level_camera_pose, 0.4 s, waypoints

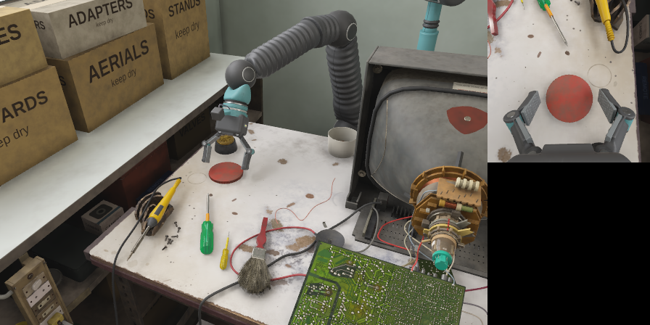R -72 565 837, -21 82 -53, -93 0 37, 96. Camera 591, -2 55 83, 100 4 0
R482641459479582447407500537096

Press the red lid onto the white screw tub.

R482645459479582447407500537096
